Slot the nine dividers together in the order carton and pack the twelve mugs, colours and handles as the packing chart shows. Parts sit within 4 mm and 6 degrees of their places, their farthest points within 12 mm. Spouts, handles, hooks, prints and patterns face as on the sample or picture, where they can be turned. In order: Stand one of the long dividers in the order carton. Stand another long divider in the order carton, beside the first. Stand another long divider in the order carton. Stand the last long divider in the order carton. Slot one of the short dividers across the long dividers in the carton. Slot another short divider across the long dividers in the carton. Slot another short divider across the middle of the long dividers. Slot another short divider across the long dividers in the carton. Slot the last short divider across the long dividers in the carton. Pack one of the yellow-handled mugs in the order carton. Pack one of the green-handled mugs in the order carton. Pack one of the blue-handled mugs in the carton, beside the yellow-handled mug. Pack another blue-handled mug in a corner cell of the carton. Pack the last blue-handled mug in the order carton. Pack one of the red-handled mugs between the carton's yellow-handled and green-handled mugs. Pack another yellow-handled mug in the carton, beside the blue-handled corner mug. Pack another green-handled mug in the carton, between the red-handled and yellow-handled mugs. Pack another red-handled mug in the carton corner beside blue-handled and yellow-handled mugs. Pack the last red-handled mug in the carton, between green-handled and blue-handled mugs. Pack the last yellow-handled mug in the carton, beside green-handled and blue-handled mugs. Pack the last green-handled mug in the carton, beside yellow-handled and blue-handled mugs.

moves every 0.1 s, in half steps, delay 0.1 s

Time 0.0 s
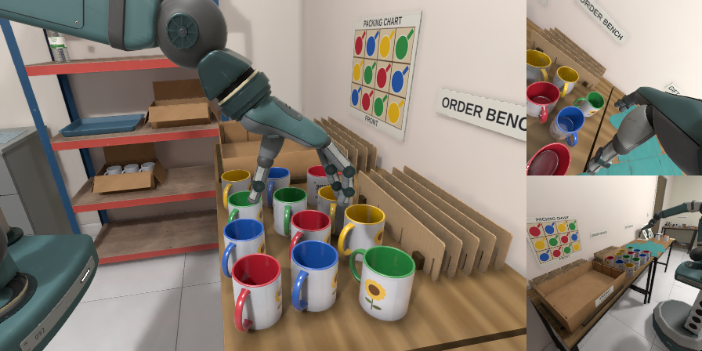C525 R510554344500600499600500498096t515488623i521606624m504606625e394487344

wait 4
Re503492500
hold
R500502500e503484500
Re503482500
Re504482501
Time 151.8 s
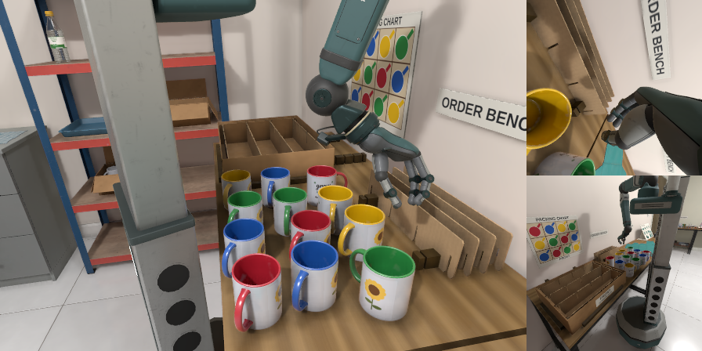C525 R560575370510586450599496512018t515530624i521563625m504563625e546443378

R478498442500516500500
R488500469498508499500
R494500488
hold
R498500499500500500500
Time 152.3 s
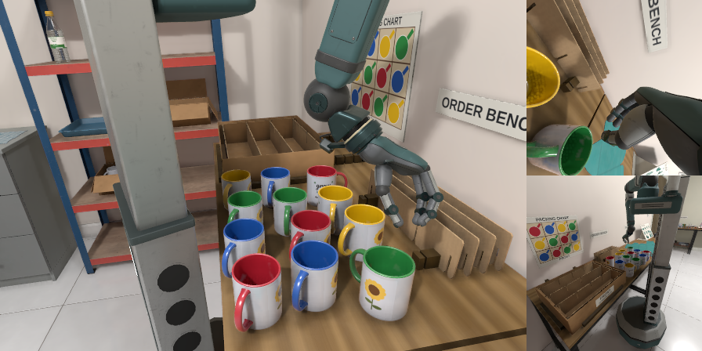C525 R556575359505586448600496502018t515530624i521563625m504563625e542443371

R498500499
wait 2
B499500500
B495500501
B489500502
B484500503
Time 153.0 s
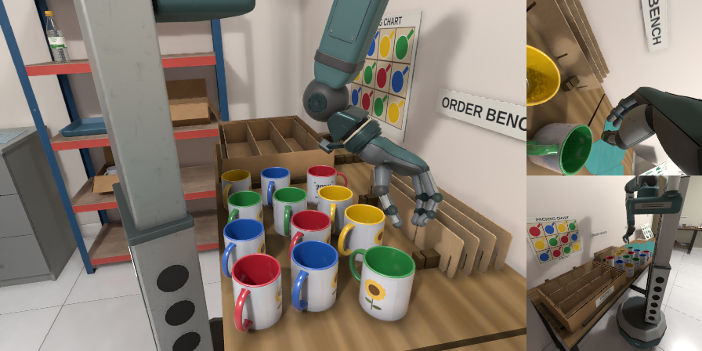C525 R556575359504586448600496502018t515530624i521563625m504563625e542443371

B478500504
B473500505
B468500505
B463500506
B458500507
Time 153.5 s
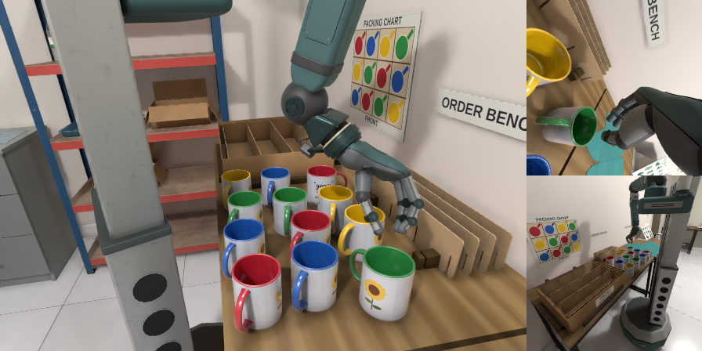C525 R544575353505586448600496504018t515530624i521563625m504563625e528443364

B454500508
B450499509
B446499510
B442499509
B438500509
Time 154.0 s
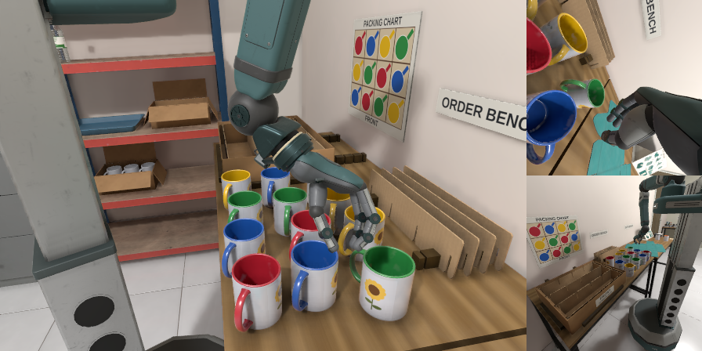C525 R525575344507586449600496507018t515530624i521563625m504563625e510443355

B435499510
B433499512
B431499511
B430499510
B428499511
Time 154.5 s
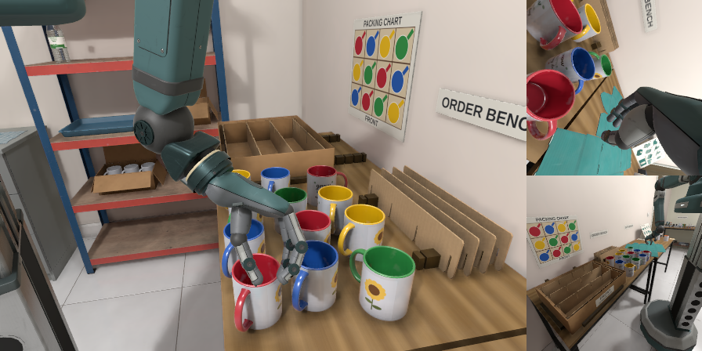C525 R493575326509586449599496511018t515530624i521563625m504563625e475443335

B427499511
B427499512
B427499512
B427499512
B427499511
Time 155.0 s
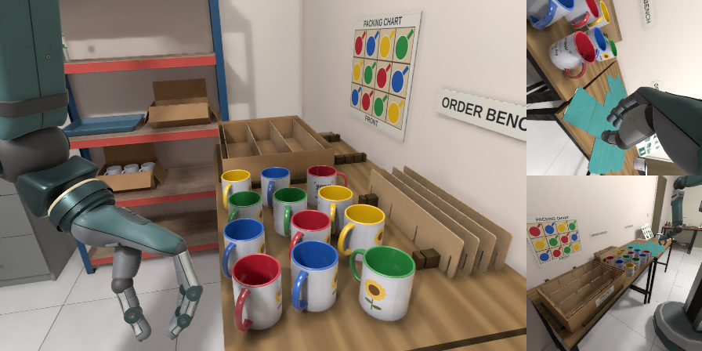C525 R463575307512586450599496516018t515530624i521563625m504563625e444443315

B429499511
B430499511
B432499511
B435499510
B438500510
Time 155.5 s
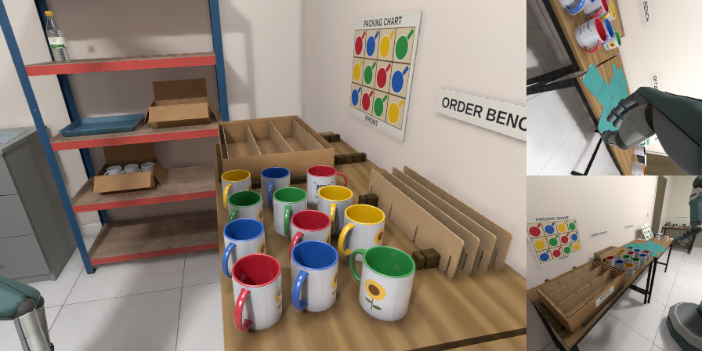C525 R434575287514586450598496520018t515530624i521563625m504563625e416443295

B441500509
B445500510
B448499510
B452499509
B457500506
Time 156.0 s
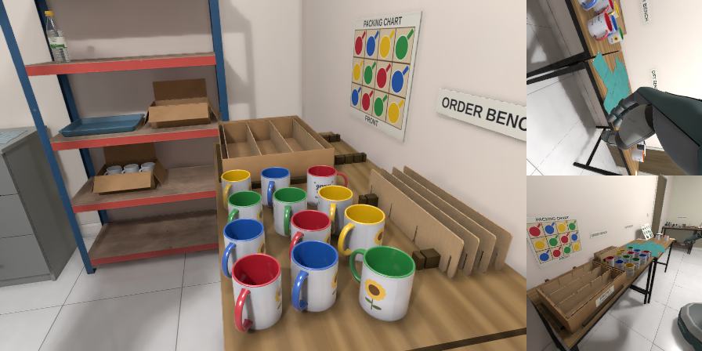C525 R414575272515586451597496523018t515530624i521563625m504563625e398443281

B461500504
B466500506
B471500506
B476500504
B482500503
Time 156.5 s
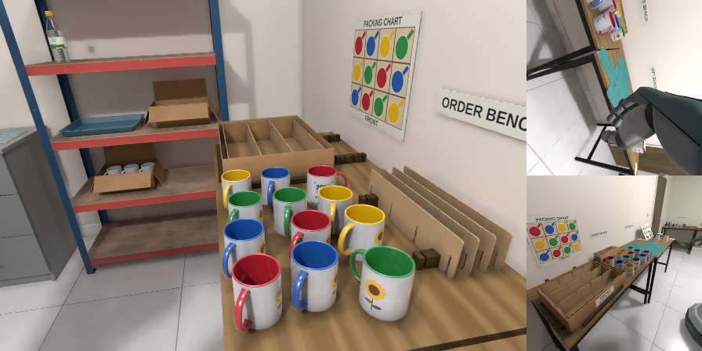C525 R399575260517586451597496526018t515530624i521563625m504563625e382443268

B488500503
B493500502
hold
B504500501
B509500502
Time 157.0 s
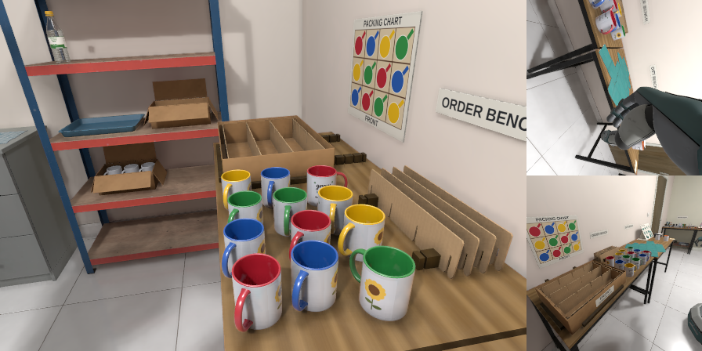C525 R396575257517586451596496526018t515530624i521563625m504563625e380443266

B514500503
B519500504
B524500505
B529500506
B534500507
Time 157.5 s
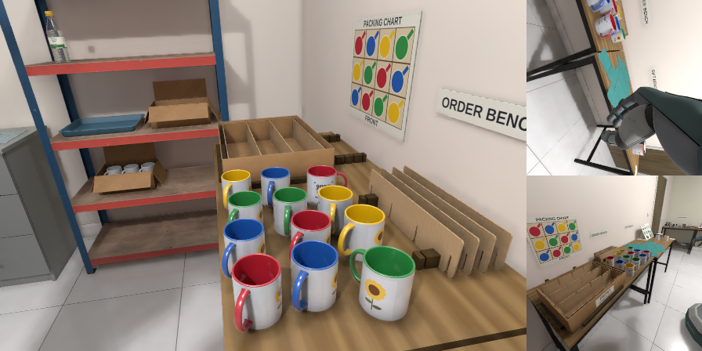C525 R403575265517586451596496527018t515530624i521563625m504563625e388443275

B538500507
B542500508
B547500508
B551501509
B554501510
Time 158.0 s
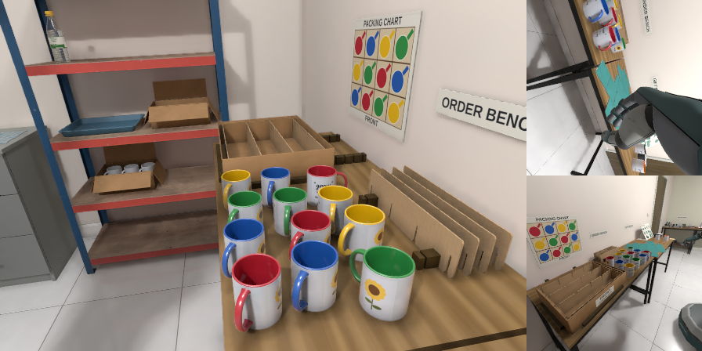C525 R418575282519586452595496529018t515530624i521563625m504563625e401443290

B557501509
B561500508
B564500509
B566501511
B568501513
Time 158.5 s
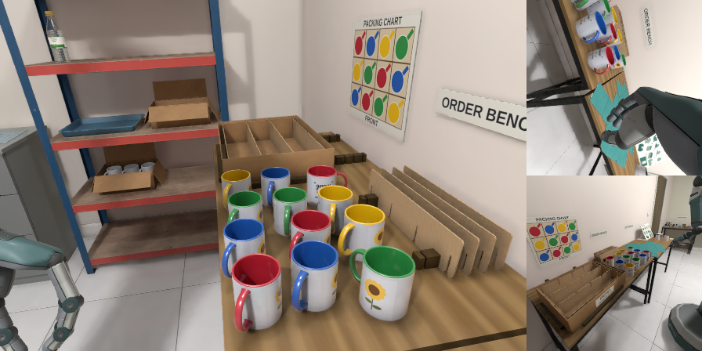C525 R443575313520586452594496533018t515530624i521563625m504563625e429443324

B570501511
B571501511
B573501511
B574501511
B574501511
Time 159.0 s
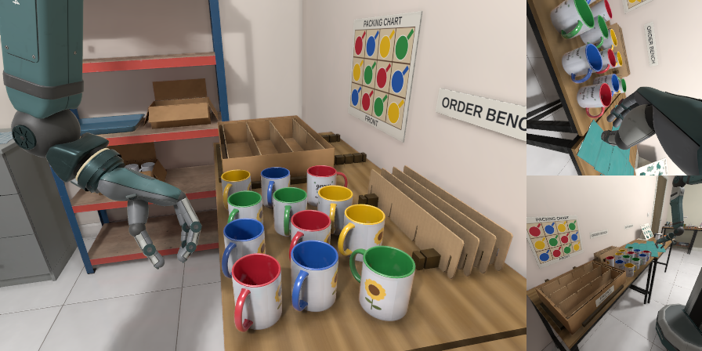C525 R466575344522586453593496537018t515530624i521563625m504563625e449443351

B574501512
B574501512
B573501512
B572501511
B571501511
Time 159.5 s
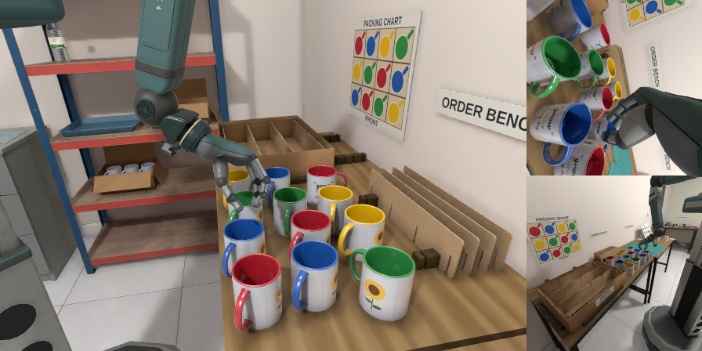C525 R492575381525586454591496542018t515530624i521563625m504563625e474443387

B570501510
B567501510
B565500510
B562500510
B560501511
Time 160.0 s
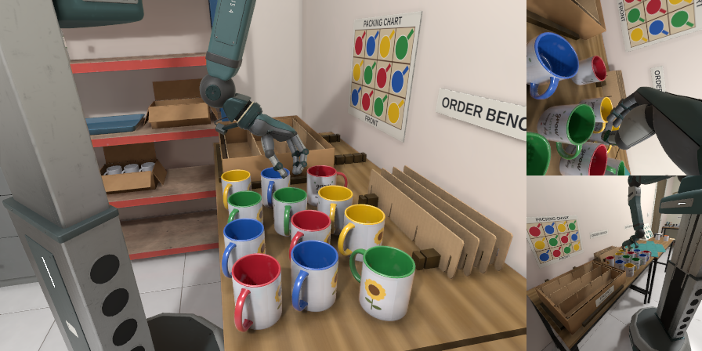C525 R516575420526586455589496545018t515530624i521563625m504563625e500443428

B556501511
B552500507
B549500506
B545500508
B540500508
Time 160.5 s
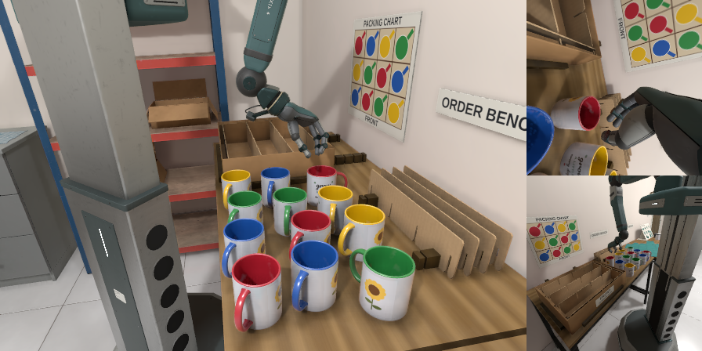C525 R531575446528586456588496548018t515530624i521563625m504563625e513443450

B536500506
B532500506
B527500505
B522500504
B517500503
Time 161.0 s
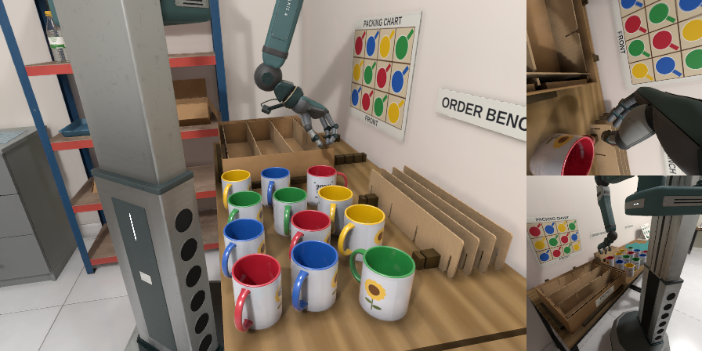C525 R541575465529586457586496550018t515530624i521563625m504563625e523443468

B511500502
B506500501
hold
hold
R505500494500502500500
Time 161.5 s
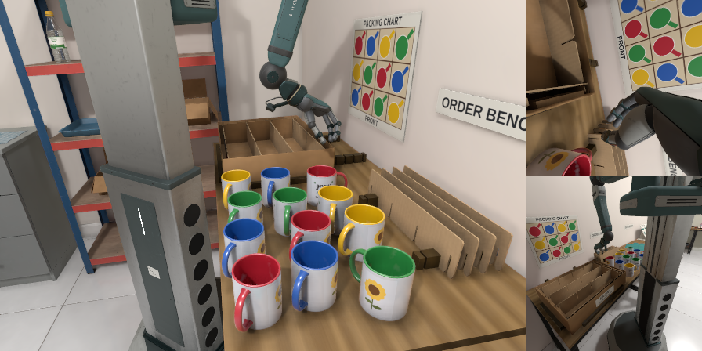C525 R544575470529586457586496551018t515530624i521563625m504563625e525443474

R515502486
R533506469499508502500
R548508449499512502500
R557510433499514502500
R562510424499516502500
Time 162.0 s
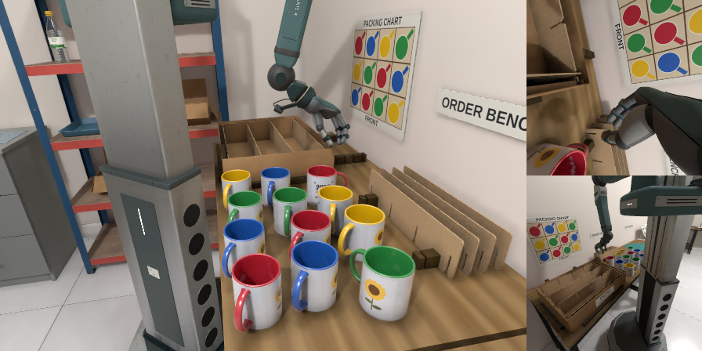C525 R550576463526586455589497546018t515530624i521563625m504563625e525442469

R562510416499516502500
R558510411499516502500
R555512406499516502500
R551510404500516500500
R547510400500516500500
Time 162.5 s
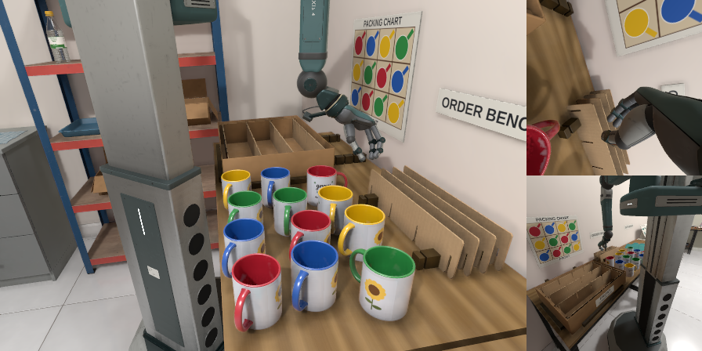C525 R566579440518586451595499532018t515530624i521563625m504563625e523445455

R541510398499516502500
R535508402499514502500
R527508410499512502500
R516506437500508500500
R509502467498504499500
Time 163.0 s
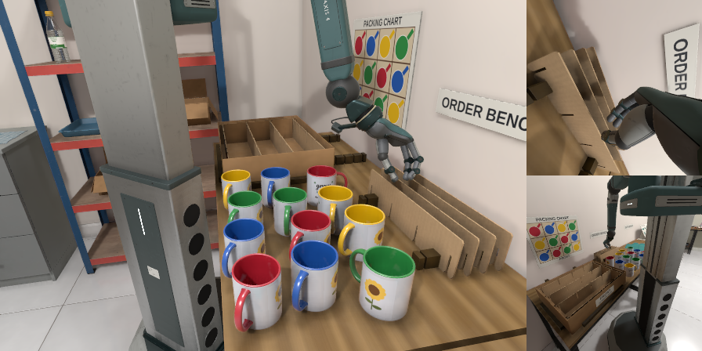C525 R578582412509586449598500518018t515530624i521563625m504563625e518452442

R502500487498502499500
R500500497
hold
hold
hold
hold
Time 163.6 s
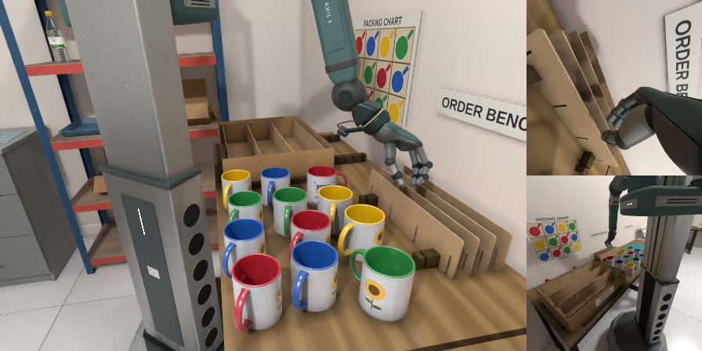C525 R578582409509585449599500517018t515530624i521563625m504563625e517453442

hold
R500500503
hold
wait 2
R503518500502500504500
R506536499504500508500
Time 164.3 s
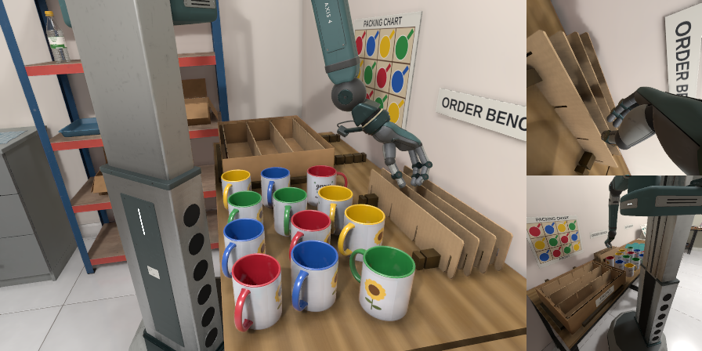C525 R579584410508586449599501517018t515530624i521563625m504563625e517455442

R504542501505500506500
R502538501
R499530502
R500520500500500500500
R502510501
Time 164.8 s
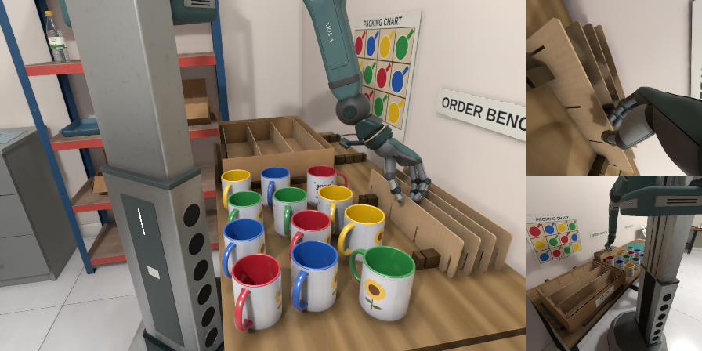C525 R579592410505587451599503516017t515530624i521562625m504563625e517463442

Ri500502500
Rt500505500i500496500m500496500
R498508499i500497501
Rt500505500m500496501
Rt500505500i500496500m500496500
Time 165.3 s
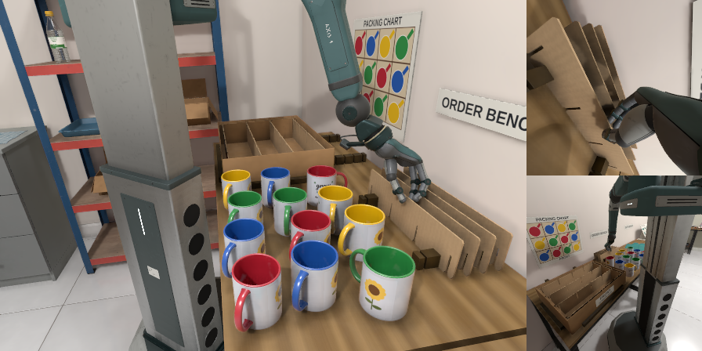C525 R580593410506587451599503516009t515534624i521558625m504559625e517464443

Rt500505500i500495500m500496501
Rt500503500i500495500m501495500
Rt500499500i500495500m501495500
Rt501507498i500496498m500498499
Rt503522491i499488494m500495497
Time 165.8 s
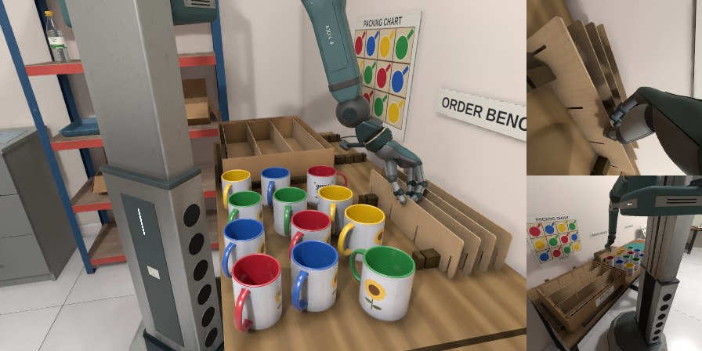C525 R579593410505587451599504516000t515537625i521552626m504552625e516464442

Rt505535482i498481489m500492494
Rt505536480i498478488m501489494
Ri498477488m501489494
hold
Rt505534481
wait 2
R500492500
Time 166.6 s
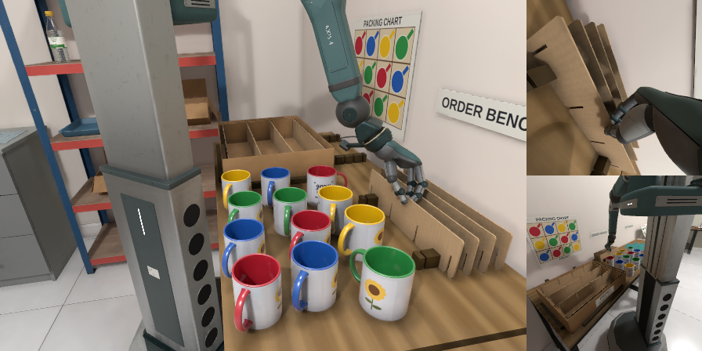C525 R579594410505587451599504516000t515541624i521552625m504553625e516464442

R500480500
R501454498
R500430497
R498412499
R498406499
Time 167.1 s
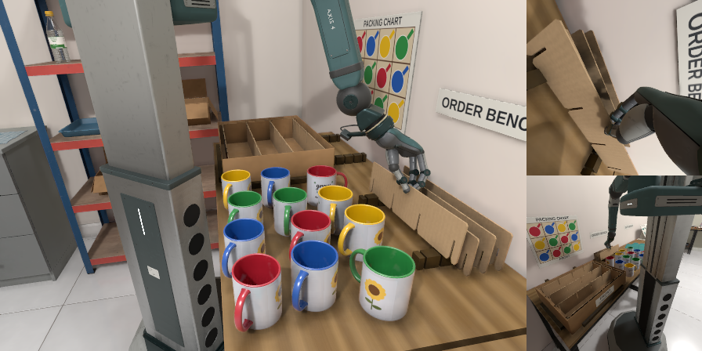C525 R579584410505587451599503517000t515541623i521552625m504553625e518455442

R498412499
R497426500
R496452512500498500500
R492476531500496500500
R482492559500492500500
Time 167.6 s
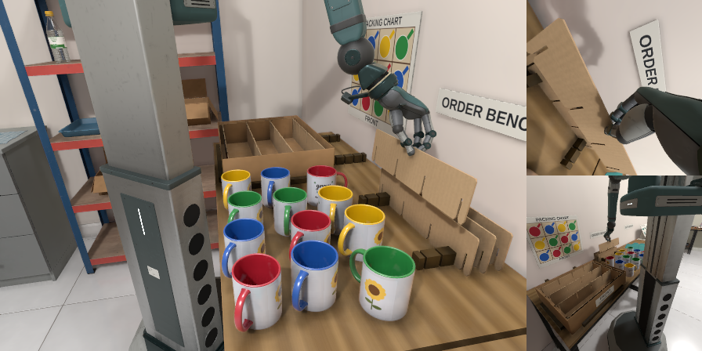C525 R579563411506587451598503517000t515541623i521552625m504553625e517434443

R473496584500486500500
R464498595499484502500
R459500599500484500500
R455500598502484501500
R454500595502484501500
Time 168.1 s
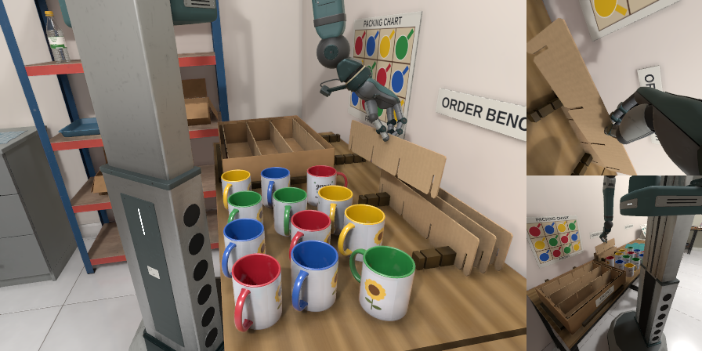C525 R571562433512587452596503529000t515541623i521552625m504553625e519428453

R451500590500484500500
R446500587501484498500
R443500584501484498500
R440500580500484500500
R437500575500484500500
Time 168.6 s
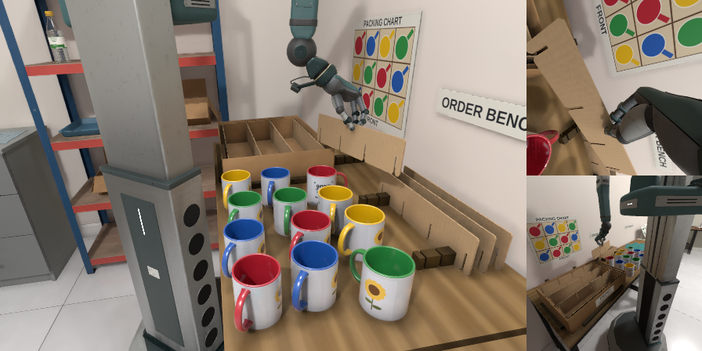C525 R555562459520587455590503544000t515541623i521552625m504553625e522425468

R435500571502484501500
R433500567502484501500
R429500562500484500500
R427500558500482500500
R428500554500484500500
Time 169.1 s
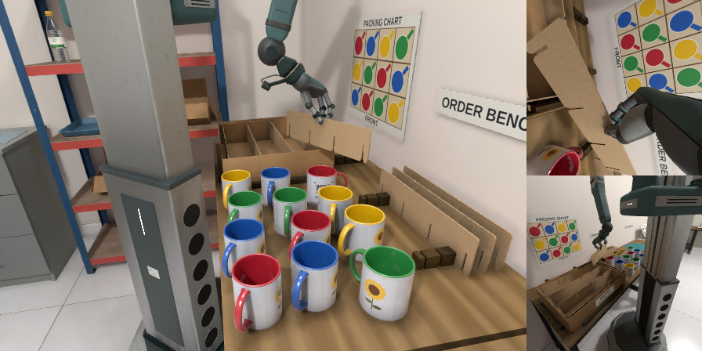C525 R536562477527587458582503558000t515541623i521552625m504553625e523428481

R431500546500486500500
R438500536500486500500
R459500525500490500500t504533482i498476487
R478500513
hold
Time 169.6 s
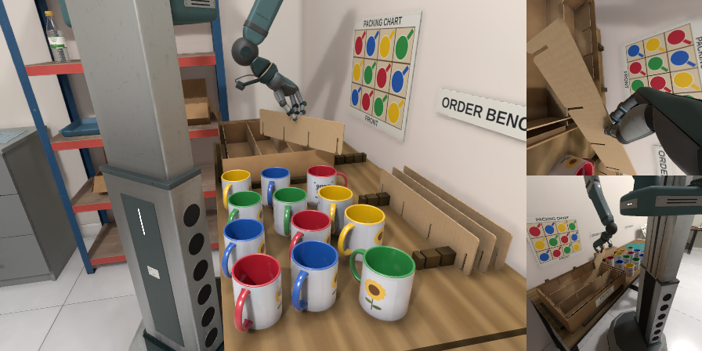C525 R521561486532587462574502567000t515541623i521552625m504553625e524434490

R499500502
R502500501500500500500
hold
R500500500
B495500496
B486500489
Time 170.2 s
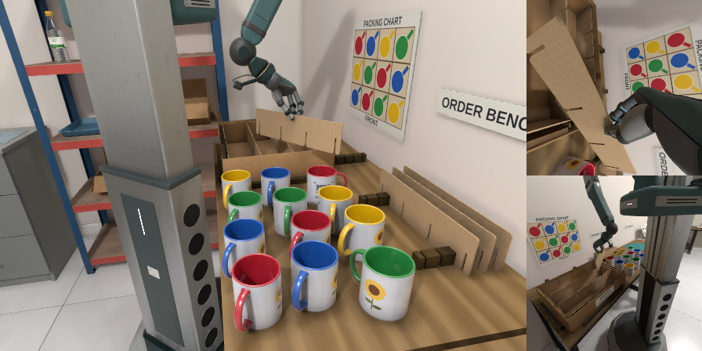C525 R520561487532587462574502567000t515541623i521552625m504553625e524434490

B475500480
B465501472
B457501465
B449502460
B443502456
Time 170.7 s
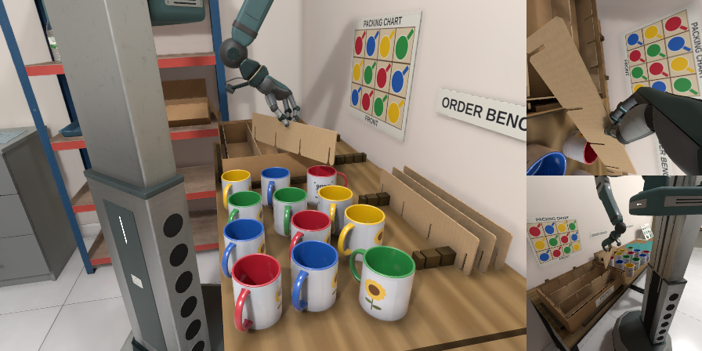C525 R514562467528587460579502561000t515541623i521552625m504553625e517434470

B438503452
B435503449
R498500499 B433503448
B433503449
B434503449
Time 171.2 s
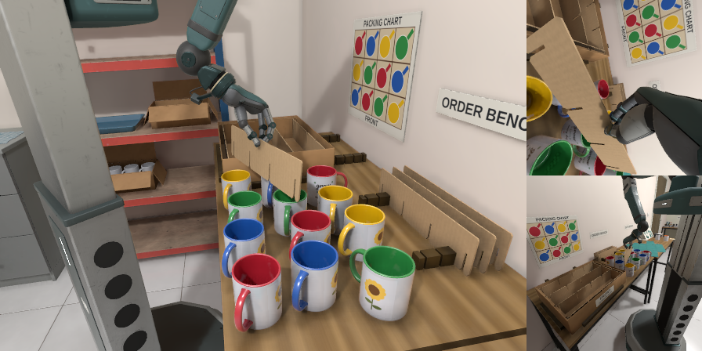C525 R490562420519587455590502544000t515541623i521552625m504553625e491434418

B438503452
B443503456
B449502461
B456502467
B465501473
